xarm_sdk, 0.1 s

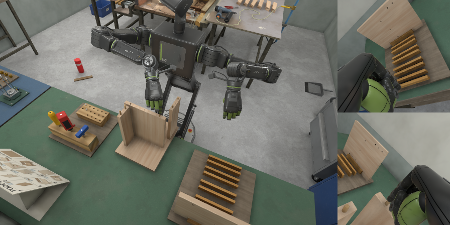R 489 118 1114, 27 26 -93, 80 48 37, 0, tips 21 44 81, 17 50 125, 6 44 74, -10 40 67, -22 39 60. L 359 401 1091, -2 10 -99, -97 -26 0, 0, tips 21 -44 81, 18 -47 124, 6 -43 74, -9 -40 66, -22 -39 60. Base. Camera 990 356 1778, -60 -23 -77, -42 91 6
right.set_servo_cartesian([489.2, 118.1, 1114.2, 158.4, -4.5, 122.9])
right.set_gripper_position(0)
right.move_thumb(20.8, 43.9, 80.5)
right.move_index(16.9, 49.7, 125.1)
right.move_middle(6.1, 43.8, 74.3)
right.move_ring(-10.3, 40.2, 66.5)
right.move_little(-22.3, 38.9, 59.7)
left.set_servo_cartesian([358.6, 400.9, 1091.4, -179.9, 5.7, -74.8])
left.set_gripper_position(0)
left.move_thumb(21.4, -43.7, 80.8)
left.move_index(17.6, -47.5, 124.5)
left.move_middle(6.0, -43.5, 74.3)
left.move_ring(-9.5, -39.8, 66.2)
left.move_little(-22.2, -39.0, 60.0)
base.move(0.0, 0.0, 0.0)

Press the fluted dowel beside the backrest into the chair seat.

right.set_servo_cartesian([488.3, 118.1, 1087.0, 159.8, -4.4, 122.8])
right.move_thumb(21.5, 44.7, 81.0)
right.move_index(17.1, 47.6, 124.6)
right.move_middle(6.1, 43.9, 74.2)
right.move_ring(-10.4, 40.2, 66.5)
right.move_little(-21.9, 38.2, 60.3)
left.set_servo_cartesian([359.4, 401.6, 1090.8, -180.0, 5.7, -74.8])
left.move_thumb(21.3, -43.6, 80.8)
left.move_index(17.6, -47.5, 124.7)
left.move_middle(6.7, -43.6, 74.4)
left.move_ring(-9.4, -39.8, 66.2)
left.move_little(-21.9, -39.1, 60.1)
base.move(0.2, 0.1, 0.0)
